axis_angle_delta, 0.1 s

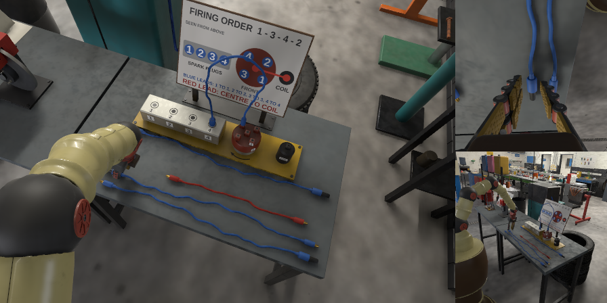R 593 352 57, -2 30 -95, -100 -5 0, 32. Base. Camera 323 -82 993, 46 13 -88, 39 -92 7

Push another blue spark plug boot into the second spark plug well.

position: -0.1 0.6 -2.1; rotation: -0.15 0.99 0.02 0.6
base: 0.0 0.0 0.0
